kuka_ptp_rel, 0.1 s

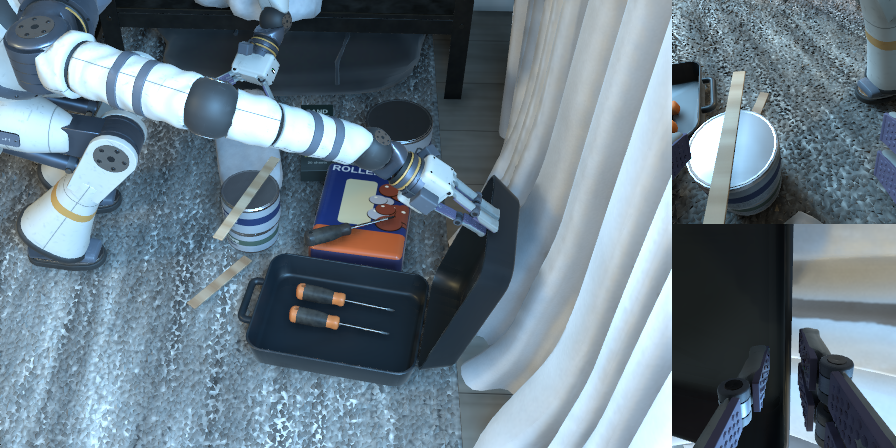R joints 140 27 49 54 44 25 0, 825 -309 383, 82 -14 -55, 54 -10 84, 21. L joints 139 32 20 97 25 -45 17, 356 99 251, -34 -80 -50, -91 41 -3, 120. Torso joints 13. Camera 607 -1344 1471, -2 68 -73, 100 3 1

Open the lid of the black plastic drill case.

R: PTP_REL {A1 0.01, A2 0.04, A3 0.00, A4 0.05, A5 -0.07, A6 0.02, A7 0.06}
R: GRIP(34.0)
